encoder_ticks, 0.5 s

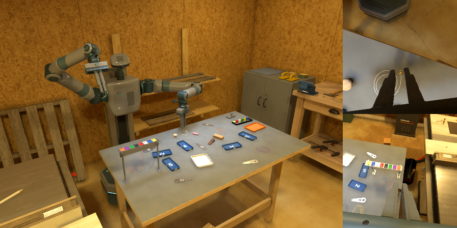R joints 146 43 -107 89 -75 87 43, 640 -302 493, 58 0 -82, 1 -100 0, 9. L joints 81 62 -77 122 89 -96 88, 496 329 34, 0 0 -100, -46 89 0, 22. Torso joints 592. Base. Camera 1998 -636 909, -80 46 -39, 51 86 -3
3708,2541,826,3064,1192,3040,2536,9,2969,2752,1170,3442,3060,952,3045,22,592,0,0,2048

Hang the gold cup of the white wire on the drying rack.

3708,2540,826,3063,1192,3040,2536,6,2937,2754,1157,3440,3022,978,3026,13,592,0,0,2048
